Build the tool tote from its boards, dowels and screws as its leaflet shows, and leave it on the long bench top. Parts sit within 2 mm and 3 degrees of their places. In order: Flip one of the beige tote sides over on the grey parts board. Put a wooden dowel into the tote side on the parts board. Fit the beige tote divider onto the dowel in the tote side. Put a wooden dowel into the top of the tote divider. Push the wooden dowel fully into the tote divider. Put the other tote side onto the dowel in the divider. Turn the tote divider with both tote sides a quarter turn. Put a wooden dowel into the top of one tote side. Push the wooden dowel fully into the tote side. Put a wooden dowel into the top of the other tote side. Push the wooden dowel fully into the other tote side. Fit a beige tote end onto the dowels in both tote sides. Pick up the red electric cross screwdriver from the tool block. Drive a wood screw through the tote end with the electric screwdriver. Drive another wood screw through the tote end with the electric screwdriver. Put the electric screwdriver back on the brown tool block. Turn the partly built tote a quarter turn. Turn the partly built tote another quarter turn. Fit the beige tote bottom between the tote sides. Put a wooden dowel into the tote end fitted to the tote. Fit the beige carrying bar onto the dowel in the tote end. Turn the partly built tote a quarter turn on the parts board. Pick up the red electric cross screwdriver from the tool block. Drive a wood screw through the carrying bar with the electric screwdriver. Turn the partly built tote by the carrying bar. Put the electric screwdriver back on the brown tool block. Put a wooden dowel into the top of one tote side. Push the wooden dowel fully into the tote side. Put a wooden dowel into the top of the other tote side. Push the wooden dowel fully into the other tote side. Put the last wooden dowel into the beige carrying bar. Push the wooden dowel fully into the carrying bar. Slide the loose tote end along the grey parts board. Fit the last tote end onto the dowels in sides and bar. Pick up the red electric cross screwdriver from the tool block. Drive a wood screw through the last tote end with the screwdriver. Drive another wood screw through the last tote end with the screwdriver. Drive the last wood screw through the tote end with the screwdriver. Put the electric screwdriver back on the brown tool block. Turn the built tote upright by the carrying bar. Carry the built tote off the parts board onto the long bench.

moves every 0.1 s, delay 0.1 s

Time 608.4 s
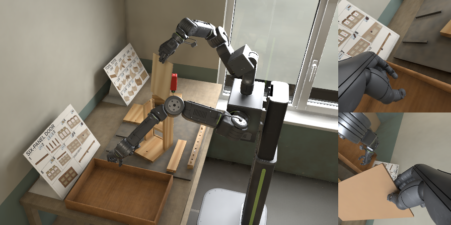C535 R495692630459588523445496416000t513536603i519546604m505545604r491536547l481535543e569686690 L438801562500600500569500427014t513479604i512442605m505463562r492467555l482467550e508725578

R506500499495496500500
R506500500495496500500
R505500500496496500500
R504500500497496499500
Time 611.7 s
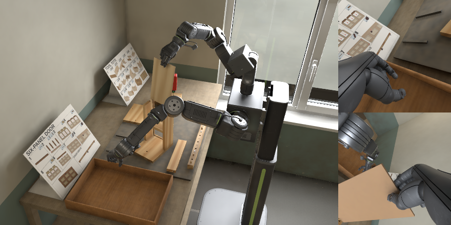C535 R497697628458590508452486413000t513536603i519546604m505545604r491536547l481535543e568691697 L438801562500600500569500427014t513479604i512442605m505463562r492467555l482467550e508725578

R505499498500501500500
R505499498
R505499498
R505499498e503497498
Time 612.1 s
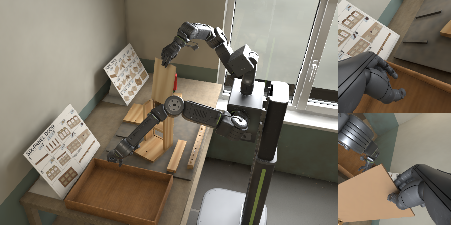C535 R498697627458590509452486414000t513536603i519546604m505545604r491536547l481535543e569690697 L438801562500600500569500427014t513479604i512442605m505463562r492467555l482467550e508725578

R505499499
R504499499
Ri495475483
hold
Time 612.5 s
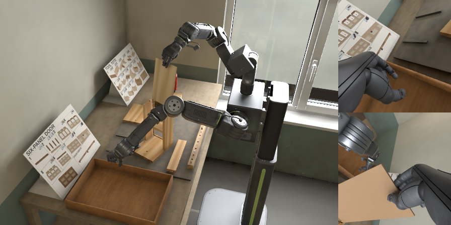C535 R499696627458590509452486414000t513536603i519546604m505545604r491536547l481535543e570689697 L438801562500600500569500427014t513479604i512442605m505463562r492467555l482467550e508725578

hold
hold
R501500501499501499500
R500500502
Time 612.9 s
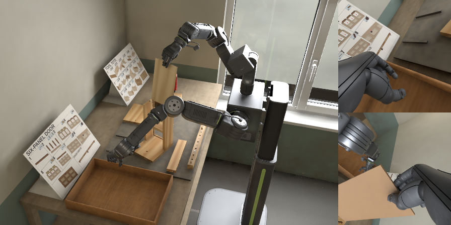C535 R499696627458590509452486414000t512536603i519545604m505545604r491536547l481535543e570689697 L438801562500600500569500427014t513479604i512442605m505463562r492467555l482467550e508725578

R499500503499501498500
R497501504499501498500
R497501504498500497500
R496502504498500497500
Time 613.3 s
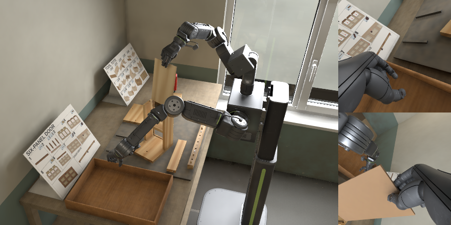C535 R498697628460591508450486415000t512536603i519545604m505545604r491536547l481535543e569690697 L438801562500600500569500427014t513479604i512442605m505463562r492467555l482467550e508725578

R496502505498500497500
R496503505498500498500
R496504505498500498500
R496505505498500498500
